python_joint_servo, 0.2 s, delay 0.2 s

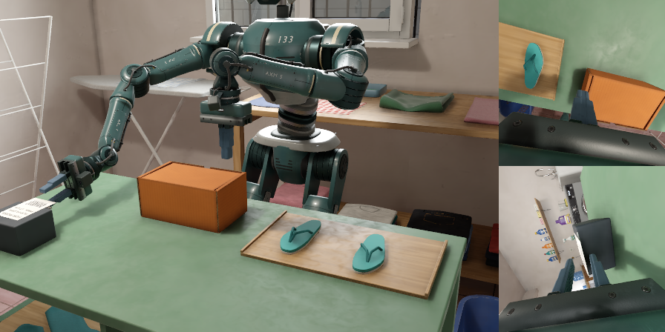R joints 77 29 -121 55 -39 -32 61, 753 -268 82, 98 8 -17, -17 -1 -99, 29. L joints 81 25 -68 77 76 -105 53, 552 143 199, 4 0 -100, 10 -100 0, 0. Torso joints 431. Base. Camera 1489 821 565, -79 -52 -33, -54 84 -3
right.servo_j([1.349, 0.512, -2.119, 0.956, -0.675, -0.562, 1.062])
right.gripper.move(0.029)
left.servo_j([1.415, 0.441, -1.180, 1.339, 1.319, -1.826, 0.929])
left.gripper.move(0.000)
torso.move(0.431)
base.move(0.000, 0.000, 0.000)

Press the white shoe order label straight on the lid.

right.servo_j([1.331, 0.480, -2.106, 0.886, -0.701, -0.531, 1.093])
left.servo_j([1.414, 0.441, -1.180, 1.338, 1.319, -1.826, 0.928])
